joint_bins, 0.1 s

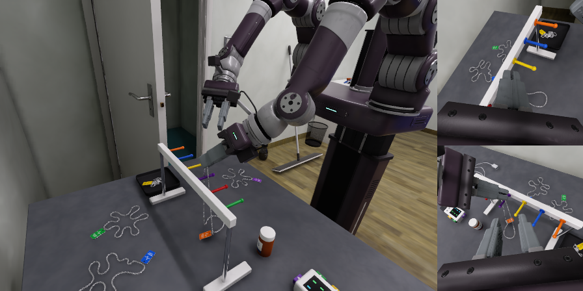R joints -17 25 41 76 97 28 55, 561 75 1084, 43 62 -65, 82 -57 -1, 30. L joints 10 38 27 89 111 33 3, 607 170 1031, 63 -41 -66, -75 -53 -39, 3. Torso joints 819. Base. Camera 752 590 1292, -34 -83 -44, -93 35 6

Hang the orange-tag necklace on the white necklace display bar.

128 128 128 128 128 128 128 81 128 128 128 128 128 128 128 16 128 128 128 128
